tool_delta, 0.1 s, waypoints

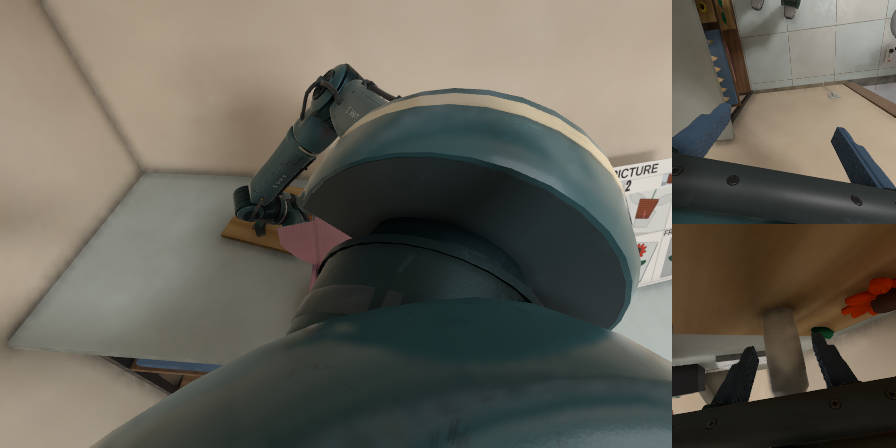R -39 569 522, 70 63 34, -44 0 90, 59. L -390 140 -88, 0 100 0, -41 0 -91, 110. Base. Head -66 48. Camera 622, 0 74 67, 100 0 0

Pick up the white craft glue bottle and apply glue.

R501500507499501500502 L500500501 B500499500 E500500
